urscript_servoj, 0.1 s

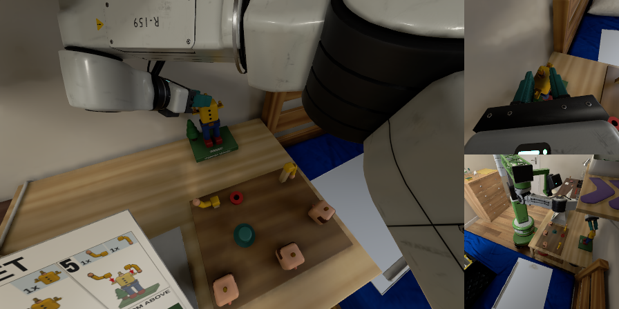R joints -20 101 -99 73 -132 102 104, 835 426 211, 81 -25 -53, -29 -96 0, 33. Torso joints 339. Base. Head 20 53. Camera 512 220 452, 57 20 -80, 34 -94 0
servoj([-0.3431, 1.7673, -1.7347, 1.2776, -2.3039, 1.7829, 1.8230])
rq_move(167)
set_torso([0.339])
set_base([0.000, 0.000, 0.0000])
set_head([0.3464, 0.9221])

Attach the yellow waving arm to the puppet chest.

servoj([-0.3097, 1.7952, -1.7351, 1.4056, -2.2685, 1.7594, 1.8404])
set_base([0.000, 0.000, -0.0003])
set_head([0.3443, 0.9206])
